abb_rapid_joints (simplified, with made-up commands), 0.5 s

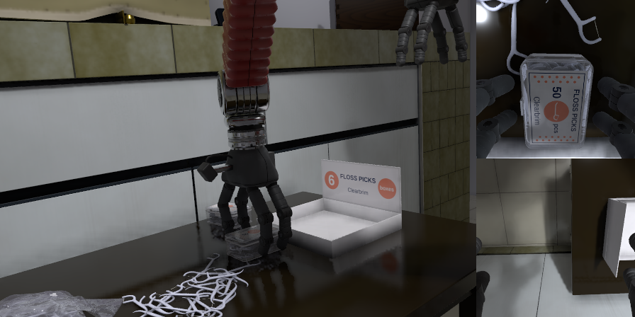R joints 131 15 -83 101 107 -98 -2, 511 13 295, 0 0 -100, 0 100 0, 126, tips 18 -74 147, 18 74 147, -18 74 147, -18 -74 147. L joints -34 135 21 95 -65 45 26, 596 399 25, 0 0 -100, 100 -2 0, 74, tips 18 45 147, 18 -45 146, -18 -45 147, -18 45 147. Torso joints 85. Camera 61 794 260, 81 -57 -15, -58 -81 -8
T_ROB_R: MoveAbsJ [131.2,15.4,-82.6,100.8,107.0,-98.2,-2.4], v10, fine, tool0;
T_ROB_R: g_MoveTo 126.1;
T_ROB_R: Set_thumb [18.4,-73.8,146.7];
T_ROB_R: Set_index [18.4,73.6,146.7];
T_ROB_R: Set_middle [-18.4,73.6,146.7];
T_ROB_R: Set_ring [-18.4,-73.6,146.7];
T_ROB_L: MoveAbsJ [-34.2,135.4,21.1,95.2,-65.4,44.6,25.8], v10, fine, tool0;
T_ROB_L: g_MoveTo 73.6;
T_ROB_L: Set_thumb [18.4,44.8,146.6];
T_ROB_L: Set_index [18.4,-44.8,146.5];
T_ROB_L: Set_middle [-18.4,-45.2,146.8];
T_ROB_L: Set_ring [-18.4,45.0,146.6];
Set_torso [85.4];

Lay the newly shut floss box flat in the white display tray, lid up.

T_ROB_L: MoveAbsJ [-34.5,135.5,21.0,95.1,-65.6,44.3,25.9], v10, fine, tool0;
T_ROB_L: g_MoveTo 66.2;
T_ROB_L: Set_thumb [18.4,39.8,146.6];
T_ROB_L: Set_index [18.4,-39.8,146.5];
T_ROB_L: Set_middle [-18.4,-40.2,146.8];
T_ROB_L: Set_ring [-18.4,40.0,146.6];
